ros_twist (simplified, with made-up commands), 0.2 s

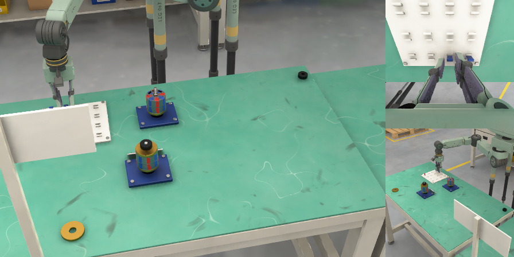R 473 -499 42, 0 0 -100, -2 -100 0, 23. Base. Camera 1831 -388 1088, -73 16 -67, 21 98 0

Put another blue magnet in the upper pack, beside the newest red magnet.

twist: {linear: {x: 0.000, y: 0.000, z: 0.000}, angular: {x: 0.00, y: 0.00, z: 0.00}}
gripper: {position: 0.007}
cmd_vel: {linear: {x: 0.000, y: 0.000}, angular: {z: 0.00}}
